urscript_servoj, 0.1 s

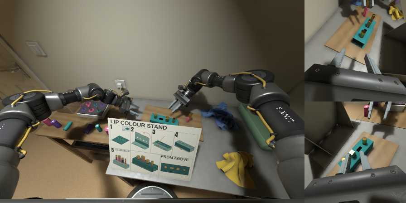R joints 89 21 -118 58 -47 65 -159, 572 -130 936, -41 68 -61, 85 52 1, 29. L joints 76 36 -96 84 -36 23 -126, 580 101 911, 2 -77 -64, -100 -3 0, 60. Torso joints 764. Base. Camera 131 0 1461, 70 0 -72, 0 -100 0
servoj([1.5472, 0.3607, -2.0672, 1.0091, -0.8119, 1.1295, -2.7684]) # right
rq_move(189) # right
servoj([1.3300, 0.6250, -1.6740, 1.4730, -0.6231, 0.3934, -2.1913]) # left
rq_move(117) # left
set_torso([0.764])
set_base([0.000, 0.000, 0.0000])

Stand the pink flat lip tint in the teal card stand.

servoj([1.6053, 0.3821, -2.2157, 1.0009, -0.7985, 1.1953, -2.8495]) # right
set_base([0.000, 0.000, 0.0003])
